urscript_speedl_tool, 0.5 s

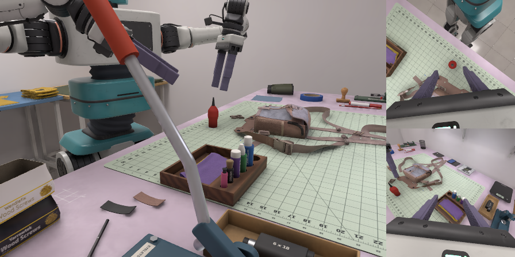R -46 63 596, 82 58 5, 7 0 -100, 80. L 91 140 955, -20 98 -7, -25 1 97, 79. Base. Camera 291, 0 30 96, 100 0 0

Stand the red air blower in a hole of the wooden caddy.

speedl(in_tool([0.000, 0.000, 0.000, 0.00, 0.00, 0.00]), a=5) # right
rq_move(95) # right
speedl(in_tool([-0.003, 0.014, 0.029, -0.01, -0.01, 0.01]), a=5) # left
rq_move(98) # left
set_base([0.000, 0.000, 0.000])
